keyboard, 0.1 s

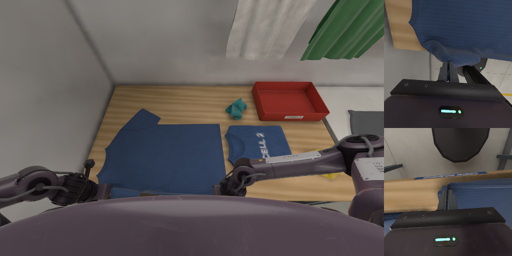R 142 751 113, 0 100 8, -100 0 0, 3. L -340 652 98, 0 99 10, 100 0 0, 4. Base. Head 0 58. Camera 820, 0 85 53, 100 0 0

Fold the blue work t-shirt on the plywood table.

R> r1 w1 x3 L> r1 w1 x1
